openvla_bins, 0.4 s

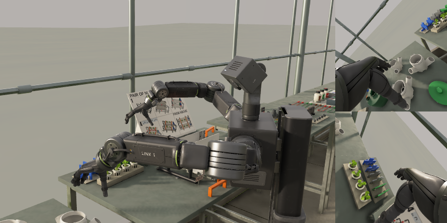R -139 63 1726, -3 97 24, -98 -7 16, 81, tips 13 -25 95, 18 103 95, 3 104 96, -11 105 93, -24 99 77. L -227 231 1074, -14 94 31, 84 27 -46, 81, tips 13 10 103, 18 -89 104, 3 -90 105, -11 -90 102, -24 -88 86. Base. Camera 1545, 2 -97 -24

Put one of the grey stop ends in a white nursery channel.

128 128 128 128 128 128 255 128 128 128 128 128 128 128 128 128 128 128 128 128 128 128 128 128 128 128 128 128 255 128 128 128 128 128 128 128 128 128 128 128 128 128 128 128 150 113 157
